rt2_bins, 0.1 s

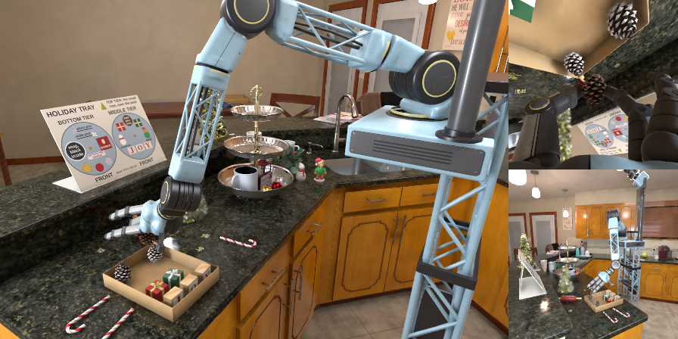R 676 460 125, 69 -14 -71, 55 75 38, 32, tips 0 -28 176, 30 110 168, 0 26 178, -30 110 168. Base. Camera -94 1044 681, 52 -78 -35, -83 -56 1

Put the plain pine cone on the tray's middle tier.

0 136 111 140 125 128 116 228 128 129 128 128 126 130 128 128 128 128 127 128 128 128 128
